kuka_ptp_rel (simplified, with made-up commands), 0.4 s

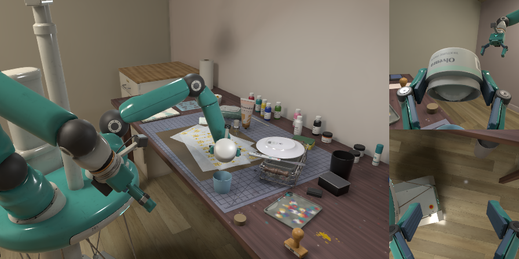R joints -11 14 110 12 48 -75, 452 -75 992, 11 50 -86, 98 -21 0, 95. L joints 50 48 99 73 106 25, 461 328 941, 45 -81 37, -88 -47 6, 74. Torso joints 478. Camera 910 -496 1443, -52 75 -41, 82 57 -1

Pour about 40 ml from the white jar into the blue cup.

L: PTP_REL {A1 -0.23, A2 0.33, A3 -1.11, A4 -2.88, A5 1.21, A6 -8.67}
L: GRIP(64.7)
